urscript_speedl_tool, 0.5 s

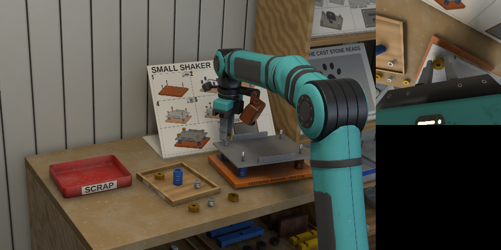R 139 657 1620, 0 100 0, 50 0 87, 27. Camera 762, 1 36 93, 100 -3 0

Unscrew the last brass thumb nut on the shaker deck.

speedl(in_tool([0.000, 0.000, 0.000, 0.00, 0.00, -2.03]), a=5)
rq_move(255)
